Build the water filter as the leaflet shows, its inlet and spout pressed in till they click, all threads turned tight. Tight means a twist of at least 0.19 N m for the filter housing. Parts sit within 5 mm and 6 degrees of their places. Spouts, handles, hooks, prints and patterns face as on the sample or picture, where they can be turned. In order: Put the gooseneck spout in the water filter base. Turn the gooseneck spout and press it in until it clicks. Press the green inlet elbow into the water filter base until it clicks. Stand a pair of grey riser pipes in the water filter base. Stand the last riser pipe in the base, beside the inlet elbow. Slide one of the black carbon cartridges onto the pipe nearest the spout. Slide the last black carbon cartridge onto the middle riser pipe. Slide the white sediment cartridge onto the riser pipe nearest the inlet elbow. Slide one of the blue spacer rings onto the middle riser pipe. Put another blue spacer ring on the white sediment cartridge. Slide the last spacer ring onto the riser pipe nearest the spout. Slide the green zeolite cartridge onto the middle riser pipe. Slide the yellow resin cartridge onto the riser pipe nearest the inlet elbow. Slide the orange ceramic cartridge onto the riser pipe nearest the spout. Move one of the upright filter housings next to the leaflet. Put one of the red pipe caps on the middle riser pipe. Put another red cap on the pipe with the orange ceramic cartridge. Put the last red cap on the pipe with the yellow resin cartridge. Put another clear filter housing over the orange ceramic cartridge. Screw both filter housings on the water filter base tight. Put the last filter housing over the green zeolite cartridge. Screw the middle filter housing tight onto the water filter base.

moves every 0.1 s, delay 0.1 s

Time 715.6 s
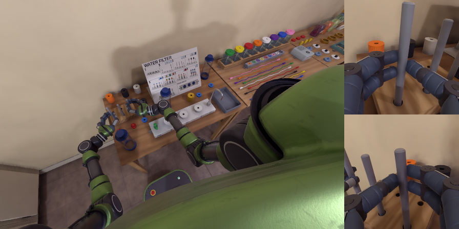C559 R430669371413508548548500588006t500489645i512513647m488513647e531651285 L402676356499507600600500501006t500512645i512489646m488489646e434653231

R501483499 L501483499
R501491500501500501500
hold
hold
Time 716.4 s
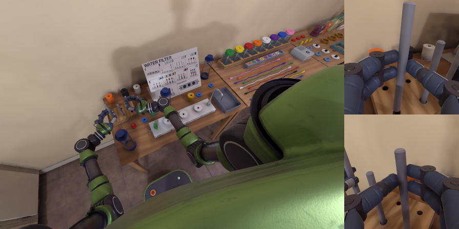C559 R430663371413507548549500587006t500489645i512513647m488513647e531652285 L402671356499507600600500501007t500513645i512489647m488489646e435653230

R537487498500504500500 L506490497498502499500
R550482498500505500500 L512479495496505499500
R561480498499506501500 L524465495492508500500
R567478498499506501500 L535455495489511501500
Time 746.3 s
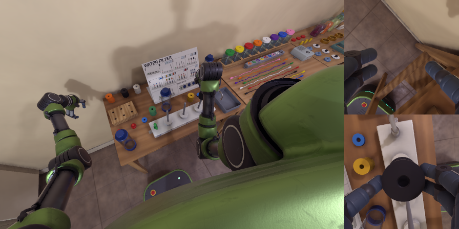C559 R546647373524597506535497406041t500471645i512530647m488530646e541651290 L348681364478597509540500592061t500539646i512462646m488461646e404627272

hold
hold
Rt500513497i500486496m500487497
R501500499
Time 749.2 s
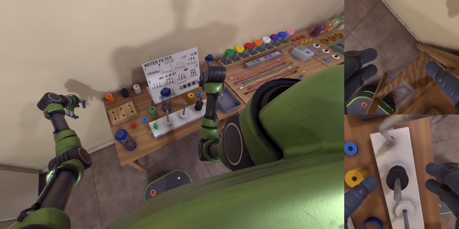C559 R556648374524597502533493406060t500461645i512538646m488538646e544650292 L348681364478597509540500592061t500539646i512462646m488461646e404627272

R557462506500500499500
R562486508501498499500
R563509507501498500500
R555531506502498500500
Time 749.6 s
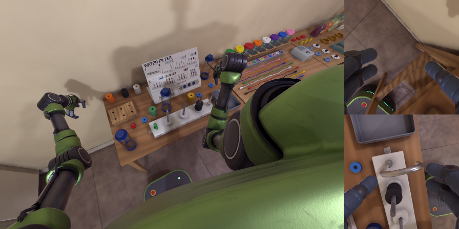C559 R574641376525597502534493406061t500461645i512538646m488538646e551647300 L348681364478597509540500592061t500539646i512462646m488461646e404627272

R545544505503499501500
R532544504504499501500
R522537502
R513523501
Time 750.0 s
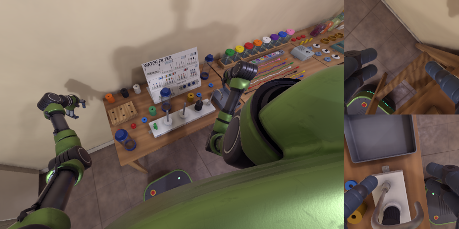C559 R586654378523597505535496406061t500461645i512538646m488538646e553649293 L348681364478597509540500592061t500539646i512462646m488461646e404627272

hold
hold
hold
L500499499
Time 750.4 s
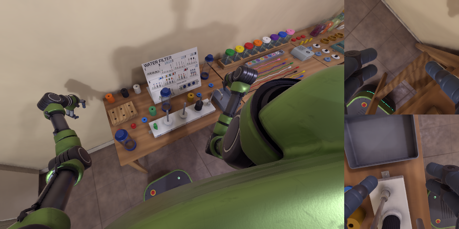C559 R588657378524597506535497406061t500461645i512538646m488538646e553650292 L348681364478597509540500592061t500539646i512462646m488461646e404627272

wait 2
B501494500
B504484500
B507472499
L504498502500500500500 B510461499
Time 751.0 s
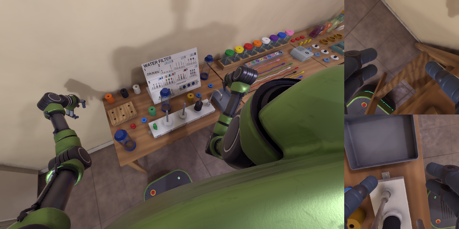C559 R589656379524597506535497406061t500461645i512538646m488538646e556650295 L349681365478597510540500592061t500539646i512462646m488461646e407627275

B512452498
B513444499
B514439498
B516435498
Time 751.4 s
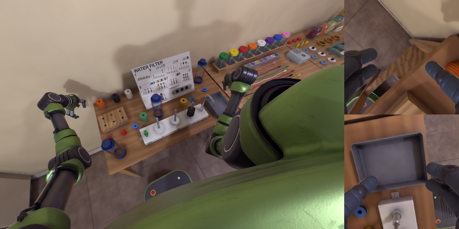C559 R588657378524597506535497406061t500461645i512538646m488538646e556650294 L348681364478597510540500592061t500539646i512462646m488461646e407627274

B516435498
B516436499
B515439498
B514443498
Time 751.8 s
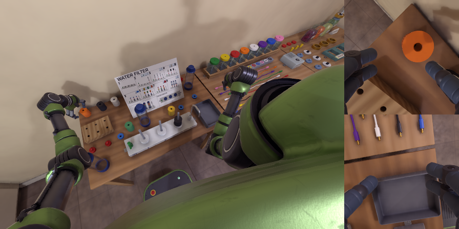C560 R588657378524597506535497406061t500461645i512538646m488538646e555650294 L348681364478597509540500592061t500539646i512462646m488461646e406627274

B511451498
B509460499
B507470499
B505481500
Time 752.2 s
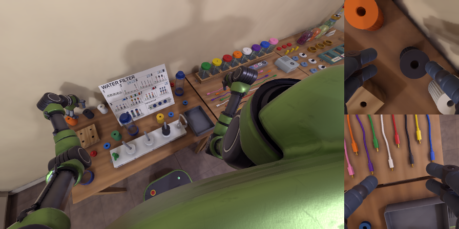C560 R587657377523597506535497406061t500461645i512538646m488538646e552650291 L347680363478597509540500592061t500539646i512462646m488461646e403627272

hold
hold
hold
hold
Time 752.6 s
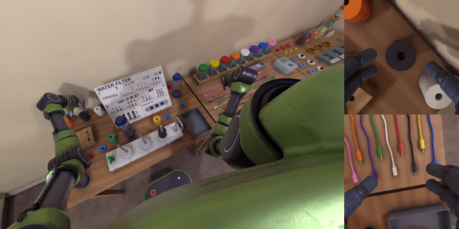C560 R588657378524597506535497406061t500461645i512538646m488538646e552650291 L347681364478597510540500592061t500539646i512462646m488461646e403627271

hold
hold
hold
hold
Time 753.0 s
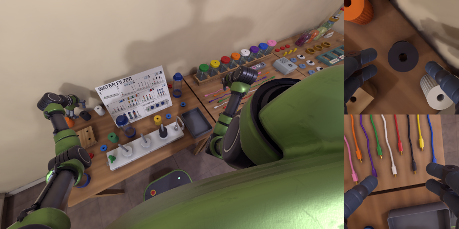C559 R588657378524597506535497406061t500461645i512538646m488538646e553650292 L348681364478597510540500592061t500539646i512462646m488461646e403627272

hold
L499500498
L499506500
L499512501
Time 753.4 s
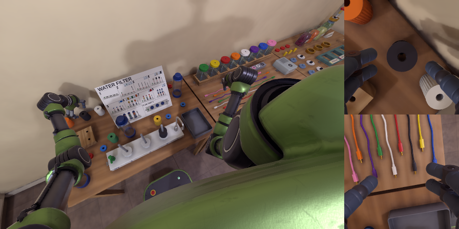C559 R588657378524597506535497406061t500461645i512538646m488538646e553650292 L348681364478597510540500592061t500539646i512462646m488461646e404627272

L499520501
L499525501
L499525500
L500521499
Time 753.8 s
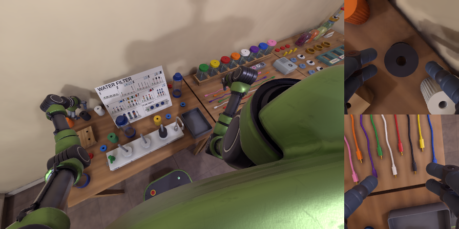C559 R588657378524597506535497406061t500461645i512538646m488538646e553650292 L347687365478597509540500592061t500539646i512462646m488461646e403625273

L500513498
hold
hold
hold
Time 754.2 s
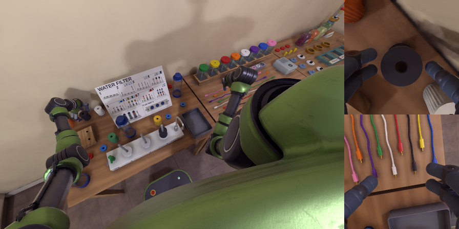C559 R588657378524597506535497406061t500461645i512538646m488538646e553650292 L347691365478597510540500592061t500539646i512462646m488461646e403625273

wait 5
L501501499t500495500i500505500m500505500
hold
L501501500t500495500i500505500m500505500
Lt500495500i500505500m500505500
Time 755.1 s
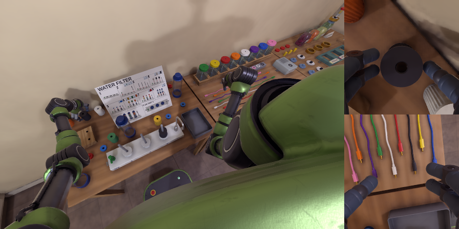C559 R588657378524597506535497406061t500461645i512538646m488538646e553650292 L347692365478597510540500592052t500535646i512466647m488465646e403625273

Lt500495500i500505500m500505500
Lt500495500i500505500m500505500
Lt500494500i500505500m500505500
L501498498t500499500i500501500m500499500
L502489498t500494498i500504499m500504499
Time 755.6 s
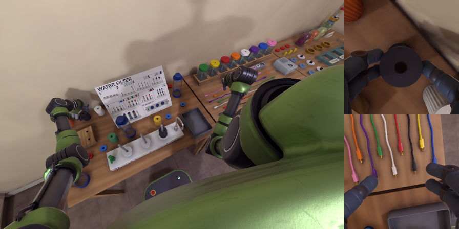C559 R588657378524597506535497406061t500461645i512538646m488538646e553650292 L347692365478597510540500592044t500531646i512470647m488469647e403625274

L505478497t500488496i500508498m500509498
L513463493t500484495i500512497m500513497
L524454488500501501500i500512497
L536450482i500513497m500513497
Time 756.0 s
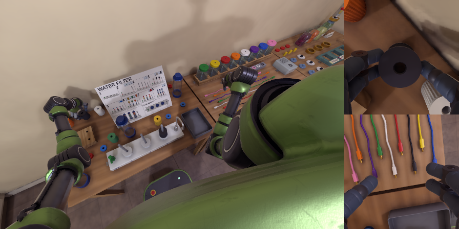C560 R588657378524597506535497406061t500461645i512538646m488538646e553650292 L350685364478597510540500592041t500528645i512470647m488470646e406629271

L545452478499501501500
L552456475
L555460473498501500500
L558463472498501500500
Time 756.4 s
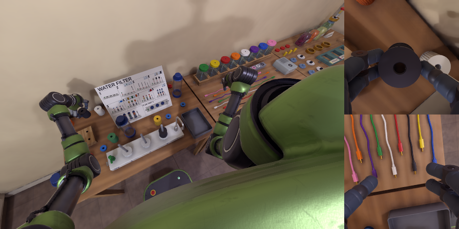C559 R588657378524597506535497406061t500461645i512538646m488538646e553650292 L363670358477597510541500591041t500528645i512470646m488470646e414638264

L559465471
L560467471498501500500
L560469471
L561470470499501500500
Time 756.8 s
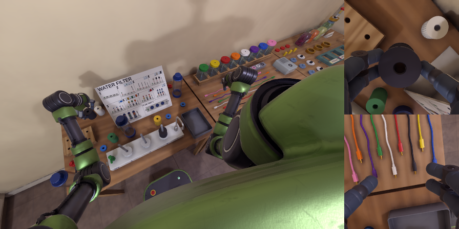C559 R588657378524597506535497406061t500461645i512538646m488538646e553650292 L381660349476597509542502591041t500528645i512470646m488470646e423643258

L561470470499501500500
L561471470
L561471470499501500500
L561472470
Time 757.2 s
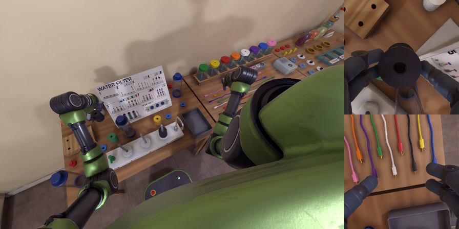C559 R588657378524597506535497406061t500461645i512538646m488538646e552650292 L400650340476597509543503590041t500528645i512470646m488470646e430647252

L561472469500501500500
L562474469
L562475469501502499500
L563477470
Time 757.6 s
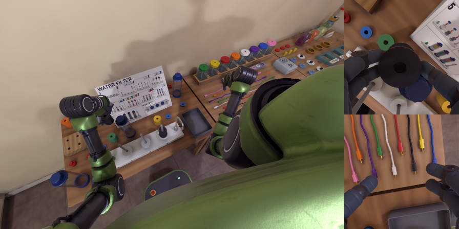C559 R588657378524597506535497406061t500461645i512538646m488538646e552650292 L419642330476597509544503590041t500528645i512470646m488470646e437649249

L564479471501502499500
L565483471501502498500
L565488472501502498500
L563497473501502498500
